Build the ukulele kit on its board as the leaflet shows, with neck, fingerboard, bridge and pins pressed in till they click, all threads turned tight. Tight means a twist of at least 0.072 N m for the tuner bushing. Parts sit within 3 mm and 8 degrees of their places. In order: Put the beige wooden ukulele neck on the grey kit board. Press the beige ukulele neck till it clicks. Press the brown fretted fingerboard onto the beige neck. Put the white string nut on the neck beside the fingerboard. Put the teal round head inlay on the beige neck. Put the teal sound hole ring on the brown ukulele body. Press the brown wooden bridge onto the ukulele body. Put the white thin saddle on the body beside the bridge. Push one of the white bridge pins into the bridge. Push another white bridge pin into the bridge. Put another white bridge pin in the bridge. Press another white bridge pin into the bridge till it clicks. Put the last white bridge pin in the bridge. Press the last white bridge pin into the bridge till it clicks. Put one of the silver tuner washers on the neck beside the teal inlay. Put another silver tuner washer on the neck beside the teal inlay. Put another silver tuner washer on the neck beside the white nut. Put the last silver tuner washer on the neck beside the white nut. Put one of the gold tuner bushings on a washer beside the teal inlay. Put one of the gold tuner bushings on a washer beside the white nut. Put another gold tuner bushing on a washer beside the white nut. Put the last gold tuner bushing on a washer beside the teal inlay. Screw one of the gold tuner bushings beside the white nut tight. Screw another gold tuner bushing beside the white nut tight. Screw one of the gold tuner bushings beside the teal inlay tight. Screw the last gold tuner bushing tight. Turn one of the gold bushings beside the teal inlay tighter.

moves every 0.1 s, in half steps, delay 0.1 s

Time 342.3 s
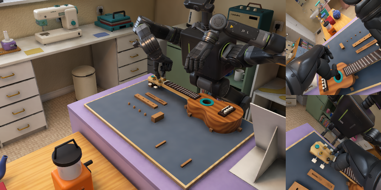C531 R519646541500600500559500580011t513528624i515565625m507543569r490541562l479539556e496600593 L552623500499600500577500564010t517471606i517435608m506457574r490460566l479461559e641597490

R492498502500394502500r500500502l500499502e588408489
R490502505502384502500r500500502l500500502e556436505
R486504507502376500500m500500502r500500502e513462519
R486506509502372500500m500500502r500500502e478480531
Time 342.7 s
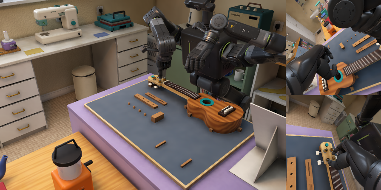C531 R518646542500600500478500598010t515529625i515565625m507543571r490541564l478539559e510587590 L552623500499600500577500564010t517471606i517435608m506457574r490460566l479461559e641596490

R484502509500370500500m499500502l501500501e454490542
R486502509498372500500m499501502
R486500509500372500500e472450574
R485502511500370500500e473442588
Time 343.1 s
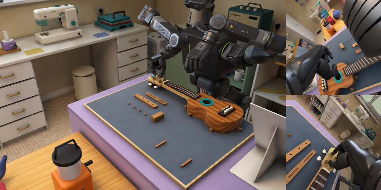C531 R516646544500600500417500555010t515529625i515565625m506543574r490541565l479539560e503586596 L552623500499600500577500564010t517471606i517435608m506457574r490460566l479461559e641596490

R485500513502372500500e457460598
R487502513500372500500e433494604
R487504511500370500500e416528609
R487504511500370498500e414550613
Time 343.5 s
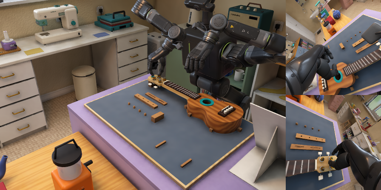C531 R514645547500600500408500461011t515529625i515565625m506544574r490541566l479539560e489583618 L552623500499600500577500564010t517471606i517435608m506457574r490460566l479461559e641596490

R486504509502374498500e422560612
R488502507500386500500e441556599
R492502504498404500500
R496502502498430498500
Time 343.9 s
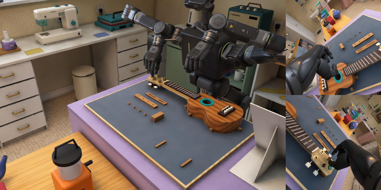C531 R512645548499600500461499408011t515529625i515565625m506544574r490541566l479539560e476595636 L551622501499600500577500564010t517471606i517435608m506457574r490460566l479461559e641596490

R496504500500450498500
R496502498500472500500
hold
hold
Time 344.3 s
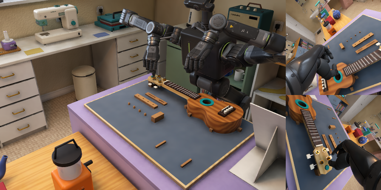C531 R512645549499600499484499401011t515529625i515565625m506544574r490541566l479539560e474599640 L552623500499600500577500564010t517471606i517435608m506457574r490460566l479461559e641596490

hold
hold
R498516498502500498500
R498528498
R498532498
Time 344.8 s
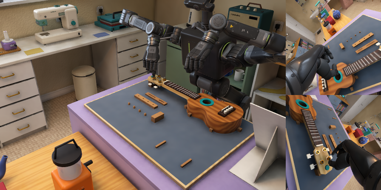C531 R512647549500600500484500401011t515529625i515565625m506544574r490541566l479539560e474600640 L552622500499600500577500564010t517471606i517435608m506457574r490460566l479461559e641596490

R498526498t500504500i500497500
R500516498500498500500t500506500i500495500
R500508498t500506500
Rt500506500i500495500
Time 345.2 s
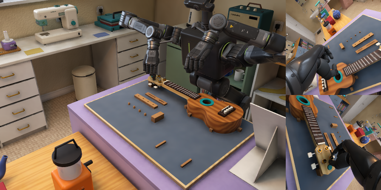C531 R512651549500600500484500401005t515533625i515562626m506544574r490541566l479539560e473602639 L552623500499600500577500564010t517471606i517435608m506457574r490460566l479461559e641596490

R498502498500502500500t500501500i501495500
hold
Rt501507498i501495498m500500499l500500499
Rt501513496i501490496m500500497r500500497l500500497
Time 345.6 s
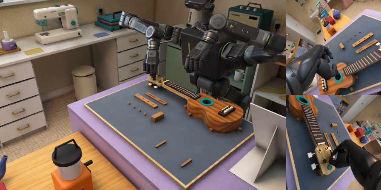C531 R512651549500600500483500401002t515534625i516559626m506544574r490541565l479539559e473602639 L552623500499600500577500564010t517471606i517435608m506457574r490460566l479461559e641596490

R498502498t502517494i502487494
Ri502487495m500500497r500500497
R498500496500510500500m500500497r500500497l501501498
R498500496500528500500m500500497l501501498
R498500498500554500500m500500497r500500497l501501498e523452477
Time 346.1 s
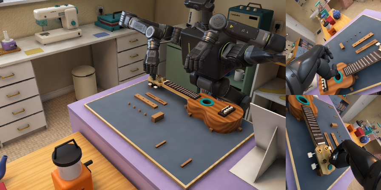C531 R512651549500600500482500402001t515535624i516559625m506544570r490541562l479539556e473602639 L552623501499600500577500564010t517471606i517435608m506457574r490460566l479461559e641596490

R498500498500576500500m500500497r500500497l500500498
R498500498500598500500
R498500498500614500500m500500497r500501497l500500498
R498500498500624500500e569440400
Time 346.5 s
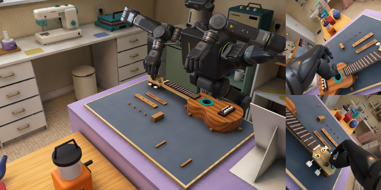C531 R512651549500600500432500427001t515536624i516559625m506545567r490541558l479540553e480592626 L552623500499600500577500564010t517471606i517435608m506457574r490460566l479461559e641596490

R498500498500630502500t502515495i502486495m500500497l500501498
R498500498502632502500
R498500500502630500500m500500498r499501499e580464418
R498500500502630500500e585458433
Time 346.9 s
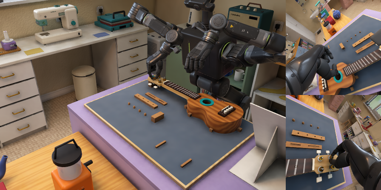C531 R512651549500600500400500504001t515535624i516559625m506545564r490542557l479541551e493585607 L552623500499600500577500564010t517471606i517435608m506457574r490460566l479461559e641596490

R500500500500632500500
R500500500500632500500e523524451
R500502500500630498500e494550460
R498502498500628498500
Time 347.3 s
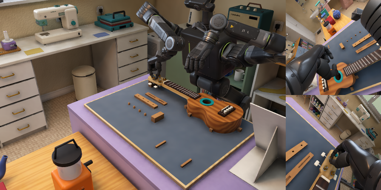C531 R512651549499600500439500580001t515536624i516559625m506545563r490542556l478541551e500588597 L552622500499600500577500564010t517471606i517435608m506457574r490460566l479461559e641596490

R498502498500630500500
R500500498500630500500
R500502500500628500500
R500502498500630498500
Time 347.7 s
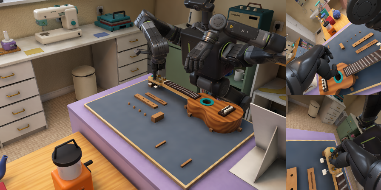C531 R512651549499600500522500598001t515536624i516559625m506545563r490542556l478541551e497594596 L552623500499600500577500564010t517471606i517435608m506457574r490460566l479461559e641596490

R498502498500630498500
R498500498498630498500
R500500498498628500500
R500500498500630500500
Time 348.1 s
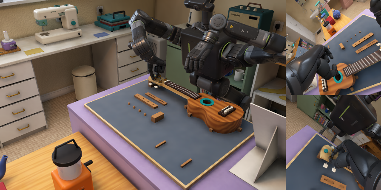C531 R513651549499600500583500555001t515535624i516559625m506545563r490542556l478541551e490594605 L552623500499600500577500564010t517471606i517435608m506457574r490460566l479461559e641596490

R500500496500630498500
R498500496498622498500e496438610
R498500496498606498500
R498500498498584500500
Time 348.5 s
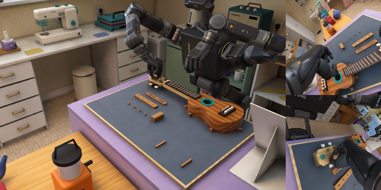C531 R513651549500600501594501465001t515535624i516559625m506545563r490542556l478541551e485583627 L551622501499600500577500564010t517471606i517435608m506457574r490460566l479461559e641596490

R498500498498562500500e515462557
R498498496498538500500t501508498i501493498
R498498496500518500500t501500500i500499500
R498496496t500499500i500501500
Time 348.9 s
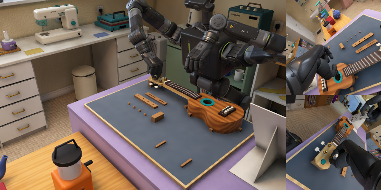C531 R513651549500600500574500432002t515535625i516559625m506545563r490542556l478541551e487579634 L552623500500600500577500564010t517471606i517435608m506457574r490460566l479461559e641596490

R498496498t500499500i500501500
R498494500500490500500t500501500i500500499
R496494502500470500500t500501500i500501500
R496494502500446500500t500495500i499505500m500500502r500499501l500499501
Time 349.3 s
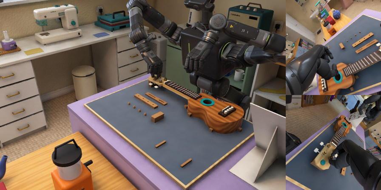C531 R513650549500600500576500435003t515533625i516559625m506545563r490542556l478541551e486580633 L552622500499600500577500564010t517471606i517435608m506457574r490460566l479461559e641596490

R496496500500424500500m500498504r500497503l500499504
R498498498500402500500m500499507r500499506l500499503
R500500498502386500500m500500504r500499505l501499506
R500502498502374500500m500500503l501499504
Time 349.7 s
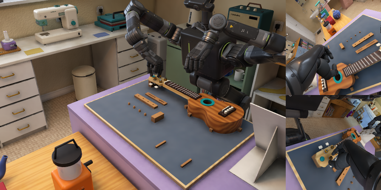C531 R513648550500600499599500484010t515528625i515565625m506543568r490540560l478540555e483590621 L551623500499600500577500564010t517471606i517435608m506457574r490460566l479461559e641596490

R498504498502372500500m500500502r500500502l501499504
R498504498502368500500m500500502r500500502e543516412
R498502498502370502500m500500502r500500502
R498502498502370502500m500500502r500500502
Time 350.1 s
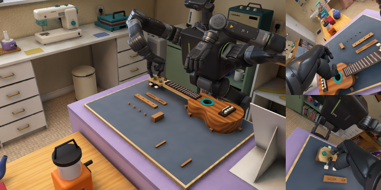C531 R513649550500600499577500564011t515528625i515565625m506543570r490540564l479539559e490596602 L552623500499600500577500564010t517471606i517435608m506457574r490460566l479461559e641596490

R496502498500370502500m500500502r500500502e552470461
R496504498500370502500m500500502e557446477
R496502500502370502500m500500502e550438495
R496502500502370502500m500501502
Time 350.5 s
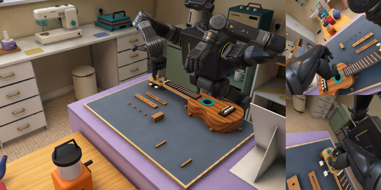C531 R513648550500600499500501600011t515528625i515565625m506543573r490540566l479539559e500590596 L552622500499600500577500564010t517471606i517435608m506457574r490460566l479461559e641596490

R496502498500370502500e524440529
R494502496500370500500e532418546
R496502498500370500500e519424559
R496502500502370500500
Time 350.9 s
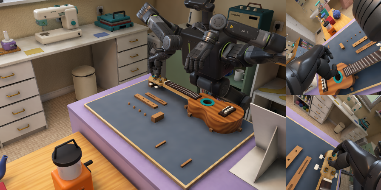C531 R512649549500600499431500572011t515528625i515565625m507544574r490540566l479539559e503582600 L552623500499600500577500564010t517471606i517435608m506457574r490460566l479461559e641596490

R498502498500370500500
R496502498500372500500
R496502498500374500500
R498502498500372500500
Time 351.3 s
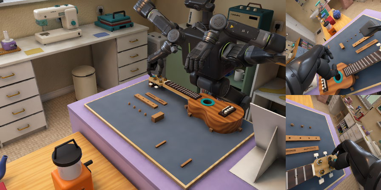C531 R512649549500600500402500483011t515528625i515565625m507544574r490540566l479539559e492579618 L552623500499600500577500564010t517471606i517435608m506457574r490460566l479461559e641596490

R500502498500370498500
R498504498500378498500
R496510498500394498500e448554585
R496514498498418500500e467542562
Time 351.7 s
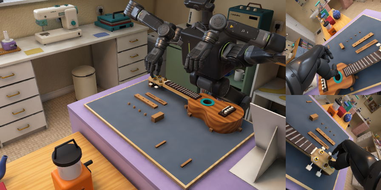C531 R512649549499600501448500415011t515528625i515565625m507544574r490540566l479539559e478591635 L552623500499600500577500564010t517471606i517435608m506457574r490460566l479461559e641596490

R498514498498440498500
R498512498500460498500t500507499i500495500
R498508498500478498500
Rt500506500i500495500
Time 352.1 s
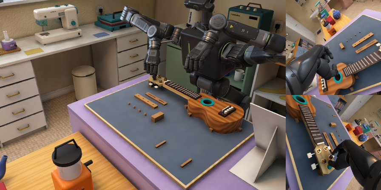C531 R512651549500600500483500401007t515531624i515563625m507544574r490540566l479539559e475597640 L552623500499600500577500564010t517471606i517435608m506457574r490460566l479461559e641596490

R498502498500502500500t500504500i500497500
Rt500503500i500499500
Rt500501499i500497499
R498504498t501506498i501492498m500500499r500501499
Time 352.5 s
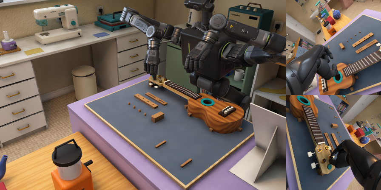C531 R512651549499600499484499401002t515535625i515561626m506544574r490540566l479539559e475597640 L552622500499600500577500564010t517471606i517435608m506457574r490460566l479461559e641596490

Rt501511497i502487496m500500497r500500497l500500498
Rt502514496i503484495l501500497
R498502498502504500500m500500497r500500497
R498502498502520500500t501514495m500500497r500500497l501501497
R498502498500540500500m500500497r500500497
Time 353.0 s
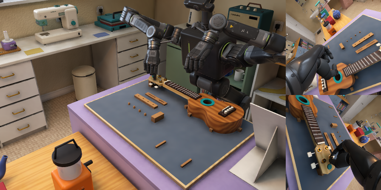C531 R512651549499600500479500402000t515536624i516559626m507544570r490540562l479539556e475596639 L551623500499600500577500564010t517471606i517435608m506457574r490460566l479461559e641596490

R500504500500564500500m500500497r500500497l500500498
R500504500500586500500t502514495m500500497r500501497l500500498e543440444
R500502498500606500500
R500502498500622500500m500500497r500501498l500501498e573430406
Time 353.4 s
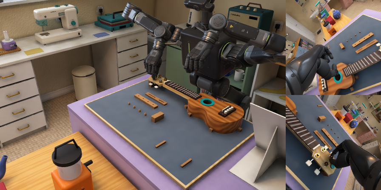C531 R513651549500600500432500427000t514536624i517559626m507544567r490541559l479540553e482587629 L552622500499600500577500564010t517471606i517435608m506457574r490460566l479461559e641596490

R500502498500628500500
R500502498500632500500t503514495m500500497r500501498
R500504498502630500500e573478408
R500504498502630500500m500501498r499501499l500501499
